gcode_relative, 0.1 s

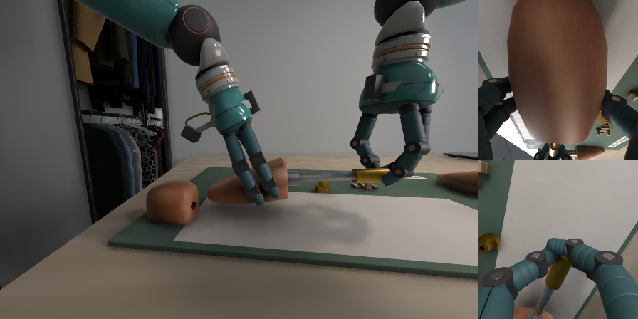R 451 -216 78, -1 2 -100, -96 -27 0, 0, tips 0 -8 144, 12 -3 142, -12 20 147. L 462 -38 59, -3 -43 -90, 99 -10 2, 74, tips 0 47 145, 12 -45 146, -12 -43 146. Base. Head 0 10. Camera 183 0 143, 98 0 -18, 0 -100 0

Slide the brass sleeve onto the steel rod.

T1 G91 G1 X0.0 Y0.3 Z-0.1
T2 G91 G1 X0.0 Y0.0 Z0.0 A0.0 B0.0 C0.0 S59.9
